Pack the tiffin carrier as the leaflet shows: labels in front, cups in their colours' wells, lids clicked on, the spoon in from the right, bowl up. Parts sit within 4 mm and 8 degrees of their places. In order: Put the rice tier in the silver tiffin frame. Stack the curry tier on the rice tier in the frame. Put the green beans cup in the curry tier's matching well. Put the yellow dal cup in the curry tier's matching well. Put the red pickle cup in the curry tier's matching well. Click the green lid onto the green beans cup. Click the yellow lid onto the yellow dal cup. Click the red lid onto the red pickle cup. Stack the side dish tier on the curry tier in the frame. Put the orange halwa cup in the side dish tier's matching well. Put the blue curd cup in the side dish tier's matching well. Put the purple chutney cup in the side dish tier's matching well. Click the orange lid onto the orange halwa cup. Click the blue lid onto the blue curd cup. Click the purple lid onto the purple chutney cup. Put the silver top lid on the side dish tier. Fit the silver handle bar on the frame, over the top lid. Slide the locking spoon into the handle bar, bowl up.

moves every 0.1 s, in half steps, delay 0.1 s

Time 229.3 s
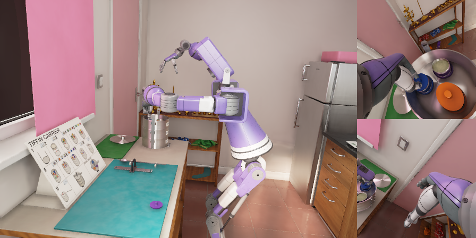C514 R488535744500600500401500511096t515488623i521606624m504606625r487607622e579517753 L459610685503600500524500403002t515465624i516441625m507455564r490457556e494565595

hold
hold
hold
L500502500498500499500
hold
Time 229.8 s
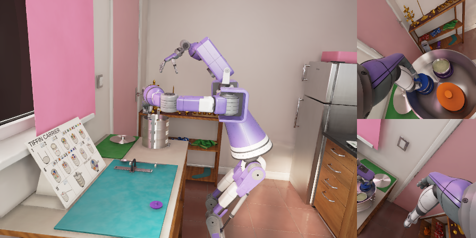C514 R488535744500600500401500511096t515488623i521606624m504606625r487607622e579517753 L459610685502600500524500403002t515465624i516441625m507455563r490457556e494565594

L501502498t500495499i500505499
Lt500501500i500499500
hold
Lt500502500i500499500
Lt500502500i500498500
Lt500503500i500497500
Lt500507500i499491500m500502503r500502504
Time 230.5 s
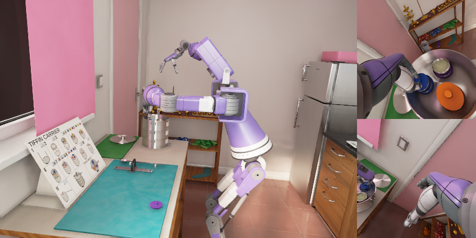C514 R488535744500600500401500511096t515488623i521606624m504606625r487607622e579517753 L459610685503600500524499403005t515468624i516439625m507455563r490457556e494564595

Lt500507500i499490500m500501507r500503506
Lt500507500i498490500m500499506r500503507
Lt500505500i499492500m500500506r500501506
Lt500504500i499495501m500500505
Lt500501500i500498501
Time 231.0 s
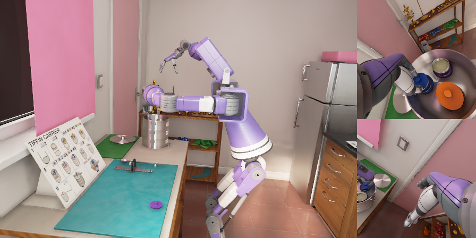C514 R488535744500600500401500511096t515488623i521606624m504606625r487607622e579517753 L459610684503600500524499403019t515476624i515428625m507456571r490460565e494564594

Lt500499500i500502501r500500501
Lt500496500i500501500
L499488502t501492499i501506499m500500499r500500499
L500466500t501488498i501510498m500500497r500500497
L499444496500490500500t501489498i501510498
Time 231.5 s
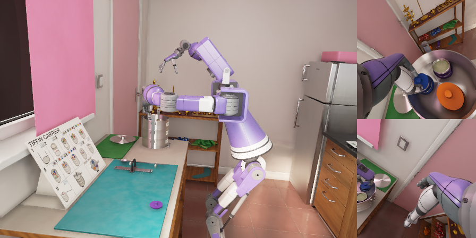C514 R488536744500600500401500511096t515488623i521606624m504606625r487607622e579517753 L459608685503600500524499403012t515471624i516432625m507456573r490460565e494564595

L501434485500476500500t499506501i499497501m499500502r500500502
L500436477500468500500m499500502r500500503
L499448468500464500500m500500502e506450466
L498462463500462500500m500500501
L497468461500462500500
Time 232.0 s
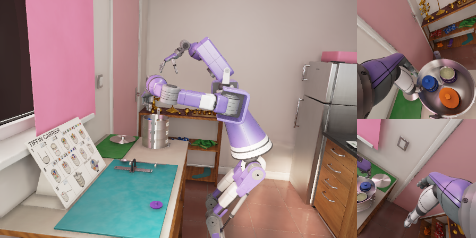C514 R488535744500600500401500511096t515488623i521606624m504606625r487607622e579517753 L459593679502600500548499412015t515474624i515432625m506457573r490460566e495553589

L497470459500464500500
L497474459498464499500
L497478459498464499500
L498478457500462500500
L498480457500464500500
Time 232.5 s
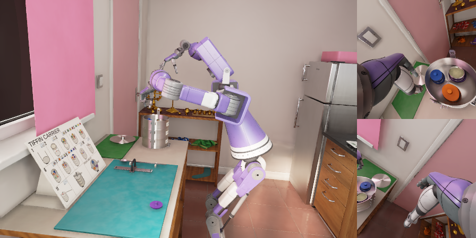C514 R488535744500600500401500511096t515488623i521606624m504606625r487607622e579517753 L459585667502600501575499434016t515475624i515432625m506457574r490460566e498545580

L497482454497462501500e512474477
L497486454497462501500e514472477
L498486453500462500500
L498490453499464497500
L496486452498464499500
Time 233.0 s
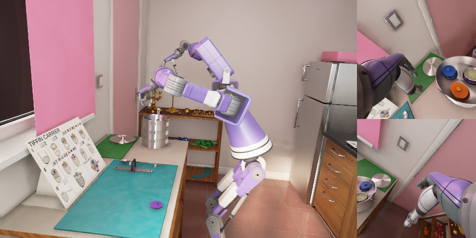C514 R488536744500600500401500511096t515488623i521606624m504606625r487607622e579517753 L458581655501600502593499465016t515475624i515432625m506457574r490460566e501539573

L496490452497464501500
L496492452497464501500
L496494450500464500500
L496494450500464500500e512486485
L493496447498462499500e511486487
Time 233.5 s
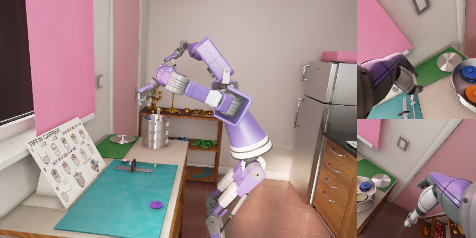C514 R488535744500600500401500511096t515488623i521606624m504606625r487607622e579517753 L457579641500600502600500498016t515475624i515432625m506457574r490460566e504536568

L493498447498462499500e508490488
L495498447498464499500
L494502445498464499500
L495504443498464499500
L495504443499464502500
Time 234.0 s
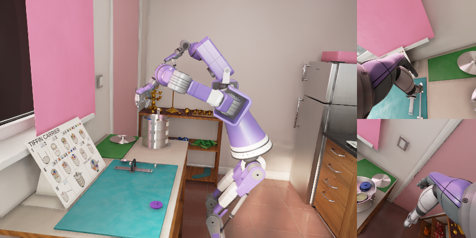C514 R488535744500600500401500511096t515488623i521606624m504606625r487607622e580517753 L455578626501600501594499533016t515475624i515432625m506457574r490460566e506534564

R500500500 L493506442499462502500
L493508440498462499500e508502484
L495510441498464499500e507502486
L496510439498464499500e508502484
L498508453500472500500
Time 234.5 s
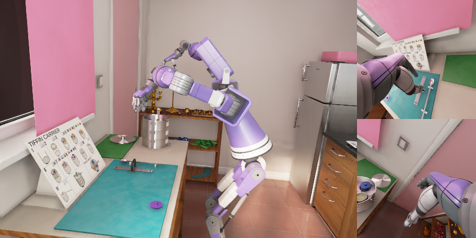C514 R488536744500600500401500511096t515488623i521606624m504606625r487607622e579517753 L454580610500600500577500564016t515475624i515432625m506457574r490460566e508535559

L498504480500488500500
L499502497
hold
hold
L500504483500490500500
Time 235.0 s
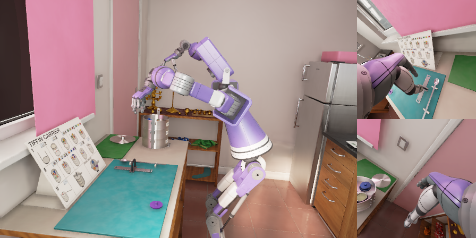C514 R488536744500600500401500511096t515488623i521606624m504606625r487607622e579517753 L453581606500600500571500570016t515475624i515432625m506457574r490460566e509535557

L498512457500474500500e510492489
L498518438498466499500e514490484
L498516432498464499500e511502481
L501520430500462500500e511502481
L501524430500462500500e515494482
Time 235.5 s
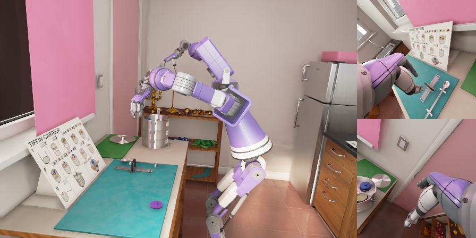C514 R488535744500600500401500511096t515488623i521606624m504606625r487607622e579517753 L453585592500600500550500586016t515475624i515432625m506457574r490460566e511535554

L504522429499462502500
L506524428497464501500
L509528427498464499500
L511530426500462500500
L514532424500462500500e513516475
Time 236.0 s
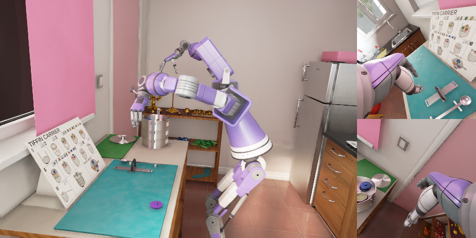C514 R488536744500600500401500511096t515488623i521606624m504606625r487607622e579517753 L454592572500600500517500598016t515475624i515432625m506457574r490460566e514537548

L516534423498462499500
L518532426498464499500
L521536423500464500500
L526538420500462500500
L528538421498464499500
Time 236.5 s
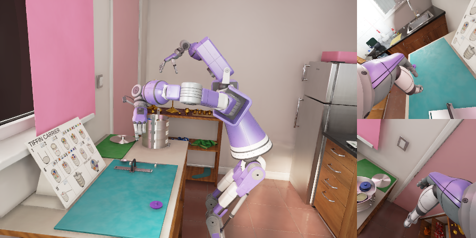C514 R488536744500600500401500511096t515488623i521606624m504606625r487607622e579517753 L460601551500600500481500598016t515475624i515432625m506457574r490460566e519543540

L530538421498464499500e524522473
L532540420500464500500e526518473
L537542418500462500500
L537540420500464500500
L538542420497464501500
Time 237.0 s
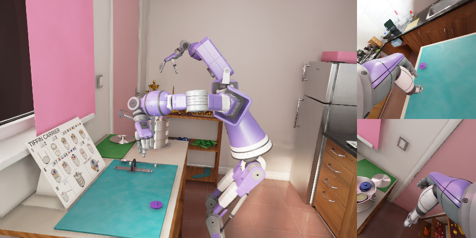C514 R488535744500600500401500511096t515488623i521606624m504606625r487607622e579517753 L469612529501600499449501586016t515475624i515432625m506457574r490460566e525550532

L541544419497462501500
L543546420500462500500
L542544422500464500500
L542544422500464500500
L540546427500464500500
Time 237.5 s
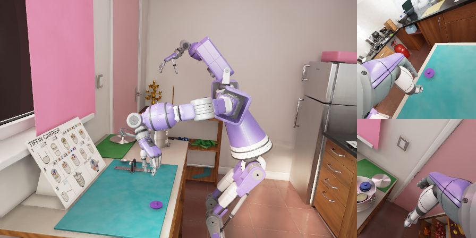C514 R488535744500600500401500511096t515488623i521606624m504606625r487607622e579517753 L480624507501600499422501563016t515475624i515432625m506457574r490460566e532557527

L537544437498464499500
L532544444497464501500
L524542462499474502500
L510540482500486500500
L501528496
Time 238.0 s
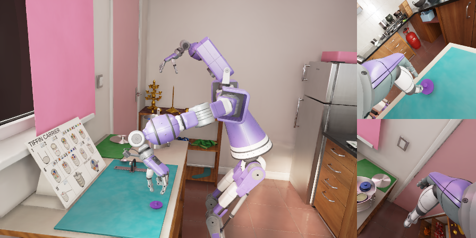C514 R488535744500600500401500511096t515488623i521606624m504606625r487607622e579517753 L489637492500600499407501537016t515475624i515432625m506457574r490460566e531564527

L499512502
hold
hold
hold
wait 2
L498516499
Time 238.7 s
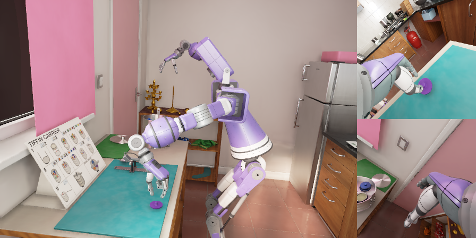C514 R488536744500600500401500511096t515488623i521606624m504606625r487607622e579517753 L489639492501600499407501536016t515475624i515432625m506457574r490460566e529565528

L497532501501498503500
L497538503
L498532499
L500520500
hold
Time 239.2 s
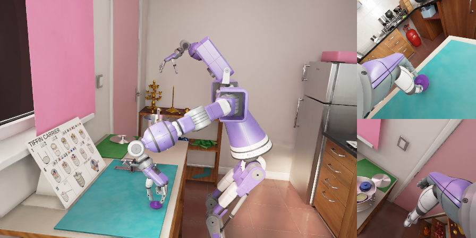C514 R488536744500600500401500511096t515488623i521606624m504606625r487607622e579517753 L488646492500600500406500535016t515475624i515432625m506457574r490460566e527569530

hold
hold
Lt500494500i500505500
hold
Lt500494500i500505500
Lt500495500i500505500
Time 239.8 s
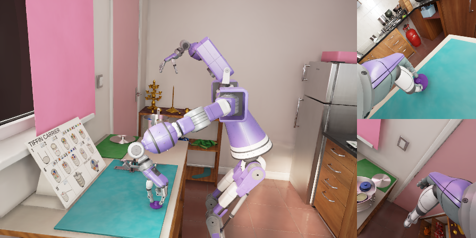C514 R488536744500600500401500511096t515488623i521606624m504606625r487607622e579517753 L488647493500600500406500535010t515471624i515435626m506457574r490460566e527570530

Lt500496500i500505500
Lt501496500i501506500
Lt500495500i501506500
Lt500497499i500503499
Lt501493497i501507497m500500498r500500498
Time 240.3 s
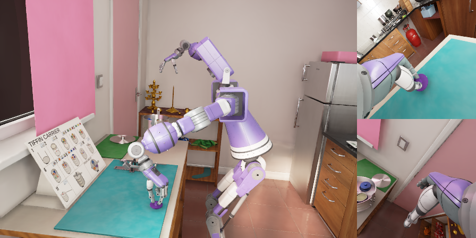C514 R488536744500600500401500511096t515488623i521606624m504606625r487607622e579517753 L488647493500600500406500535003t515466625i516440626m506457574r490460566e527570530

Lt501489496i502511496m500500497r500500497
Lt501488496i502512496m500500497r500500497
Lm500500497r500500497
Lm500500497r500500497
Lm500500497r500500497
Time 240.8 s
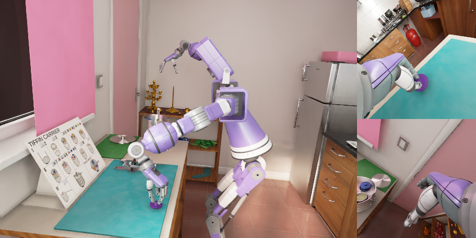C514 R488536744500600500401500511096t515488623i521606624m504606625r487607622e579517753 L488647493500600500406500535001t515465624i516442625m506456571r490460563e527570530

Lm500500497r500500497
hold
L500490500m500500497r500499497
L500470500e505478493
L496452505500508500500m500500497
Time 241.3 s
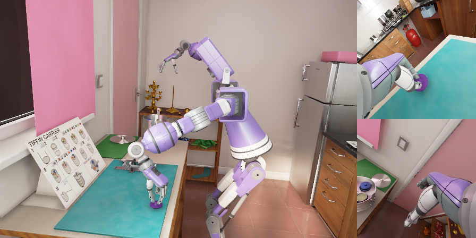C514 R488536744500600500401500511096t515488623i521606624m504606625r487607622e579517753 L488646493500600500406500535001t515465624i516442625m506456567r490460558e527569530

L490442511500520500500r500499499
L480440521500528500500
L473442529500534500500m500499498r500499499
L468446537501536498500
L467452541501536498500
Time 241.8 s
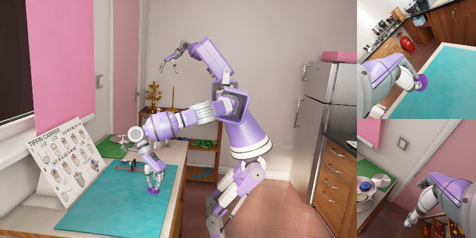C514 R488535744500600500401500511096t515488623i521606624m504606625r487607622e579517753 L484631497499600500415500553002t515465624i516442625m506456563r490458556e532561526

L466456543500536500500
L467458546500536500500
L468458548500538500500
L468460550500538500500e497478503
L470462551500536500500e494478504
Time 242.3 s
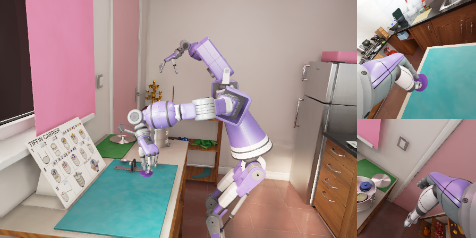C514 R488536744500600500401500511096t515488623i521606624m504606625r487607622e579517753 L475619509500600500439500579002t515465624i516442625m506455562r490458556e533556526

L471464553500536500500e495480509
L472464556500538500500
L474462557501538498500
L478462558503536499500
L479464560502536501500
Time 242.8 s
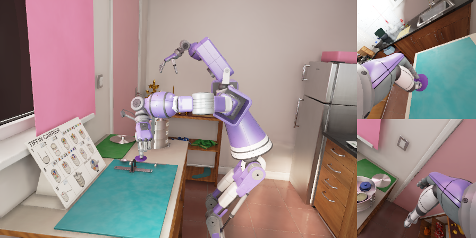C514 R488536744500600500401500511096t515488623i521606624m504606625r487607622e579517753 L467609524500600499470501595002t515465624i516442625m506455562r490458556e531551528

L481466561500536500500
L485464562500536500500
L488466566502536501500e495478509
L489466568502536501500
L493466569500536500500
